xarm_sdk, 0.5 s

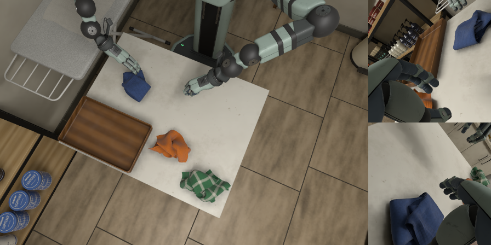R 487 -185 101, 0 0 -100, 13 99 0, 81, tips 13 -31 89, 17 110 90, 3 110 91, -11 110 88. L 502 136 144, 10 -13 -99, -63 76 -17, 32, tips 12 -17 105, 20 -61 106, 6 -62 106, -9 -34 55. Base. Camera 864 267 1065, -24 -12 -96, -41 91 -1
right.set_servo_cartesian([486.6, -184.9, 100.7, -180.0, 0.0, 172.4])
right.set_gripper_position(850)
right.move_thumb(12.8, -31.1, 89.2)
right.move_index(17.5, 109.9, 89.9)
right.move_middle(3.3, 110.3, 91.2)
right.move_ring(-10.5, 110.0, 88.4)
left.set_servo_cartesian([502.4, 136.4, 143.7, -170.5, -0.4, -140.6])
left.set_gripper_position(337)
left.move_thumb(12.2, -16.8, 104.6)
left.move_index(20.3, -61.0, 105.8)
left.move_middle(5.5, -61.8, 105.5)
left.move_ring(-8.6, -33.9, 55.3)
base.move(0.0, 0.0, 0.0)

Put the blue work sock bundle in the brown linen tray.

right.set_servo_cartesian([503.0, -165.9, 85.9, -180.0, -0.2, 193.4])
right.move_thumb(12.6, -31.4, 89.6)
right.move_index(17.4, 109.8, 89.8)
right.move_middle(3.2, 110.4, 91.1)
right.move_ring(-10.5, 110.8, 87.8)
left.set_servo_cartesian([502.8, 136.6, 143.5, -170.5, -0.5, -140.6])
left.set_gripper_position(340)
left.move_thumb(12.3, -17.2, 104.4)
left.move_index(20.4, -61.4, 105.8)
left.move_middle(5.3, -61.1, 105.2)
left.move_ring(-8.6, -33.9, 55.4)
base.move(0.0, 0.1, 0.0)
